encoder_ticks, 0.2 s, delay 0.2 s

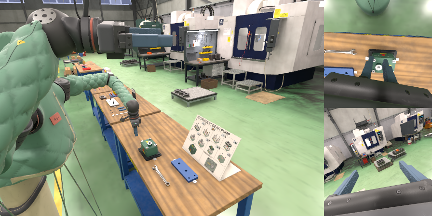R joints 49 80 0 134 57 -68 -128, 600 -457 873, 100 3 -7, 2 -99 -11, 110. L joints 75 68 -97 137 -110 80 -100, 499 279 226, 0 1 -100, -15 99 1, 25. Torso joints 901. Base. Camera 539 -869 881, 12 91 -38, 99 -16 -5
2600,2956,2044,3568,2698,1270,593,110,2904,2821,941,3605,799,2959,907,25,901,0,0,2048

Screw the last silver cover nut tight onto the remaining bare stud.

done
